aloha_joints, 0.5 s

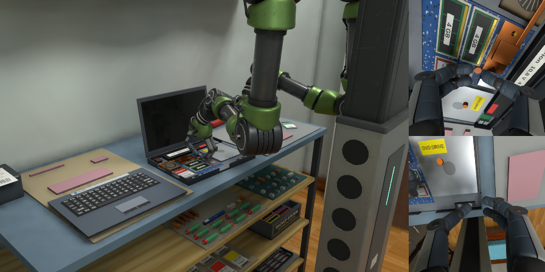R joints -8 -14 121 39 -96 110, 369 -115 937, 0 -1 -100, -8 -100 1, 20, tips 0 -19 146, 12 18 147, -12 18 147. L joints -33 -3 98 -29 -66 -132, 459 35 863, 0 0 -100, 98 18 0, 13, tips 0 16 130, 12 -14 131, -12 -14 130. Torso joints 727. Base. Camera -412 984 1441, 62 -69 -36, -74 -67 2
[-0.572, -0.044, 1.704, -0.500, -1.155, -2.303, 0.11, 0.000, 0.016, 0.130, 0.012, -0.014, 0.131, -0.012, -0.014, 0.130, -0.133, -0.243, 2.113, 0.676, -1.670, 1.919, 0.16, 0.000, -0.019, 0.146, 0.012, 0.018, 0.147, -0.012, 0.018, 0.147, 0.727, 0.000, 0.000, 0.000]

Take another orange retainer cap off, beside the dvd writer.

[-0.571, -0.044, 1.697, -0.501, -1.147, -2.299, 0.03, 0.000, 0.011, 0.130, 0.012, -0.009, 0.131, -0.012, -0.009, 0.130, -0.133, -0.243, 2.113, 0.675, -1.670, 1.919, 0.16, 0.000, -0.019, 0.146, 0.012, 0.018, 0.147, -0.012, 0.019, 0.147, 0.727, 0.000, 0.000, 0.000]
